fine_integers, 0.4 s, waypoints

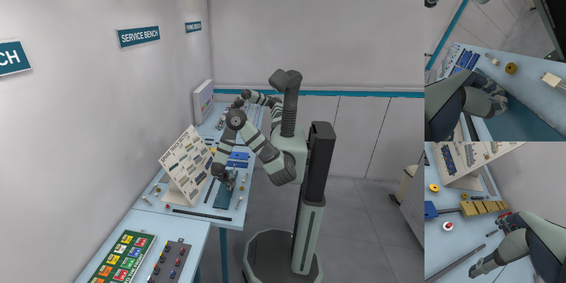R 437 -375 149, 0 -1 -100, 90 43 -1, 81, tips 13 -10 103, 18 89 104, 3 90 105, -11 90 102. L 322 105 26, 1 0 -100, 26 97 0, 8, tips 13 -27 105, 20 -47 105, 6 -49 105, -9 -36 47. Base. Camera 122 1047 842, 25 -84 -48, -97 -26 -6
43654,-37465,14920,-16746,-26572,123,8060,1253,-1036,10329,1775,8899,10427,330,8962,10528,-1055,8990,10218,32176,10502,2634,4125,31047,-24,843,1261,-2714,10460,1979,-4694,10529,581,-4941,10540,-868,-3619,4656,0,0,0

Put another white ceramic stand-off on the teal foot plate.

43662,-37467,14912,-16749,-26575,118,8060,1251,-1032,10330,1776,8897,10428,329,8961,10529,-1056,8988,10219,32179,10504,2587,4121,31060,-8,1193,1263,-2504,10479,1981,-4805,10539,563,-5133,10547,-866,-3584,4654,-15,-17,-1
